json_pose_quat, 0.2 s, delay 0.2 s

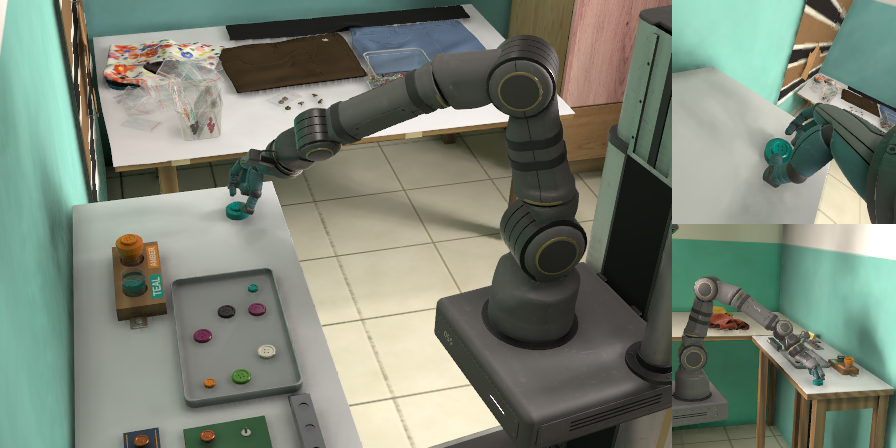R 444 -296 19, 47 2 -88, 4 -100 0, 21, tips 14 16 90, 14 63 91, 5 37 62. Base. Camera 758 931 847, -30 -76 -57, -93 37 0
{"arm": {"position": [0.444, -0.296, 0.019], "rotation": [0.005, -0.970, -0.020, -0.241], "gripper": 0.021, "thumb": [0.014, 0.016, 0.090], "index": [0.014, 0.063, 0.091], "middle": [0.005, 0.037, 0.062]}, "base": [0.000, 0.000, 0.000]}

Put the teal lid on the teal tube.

{"arm": {"position": [0.444, -0.298, 0.009], "rotation": [0.005, -0.970, -0.019, -0.242]}}
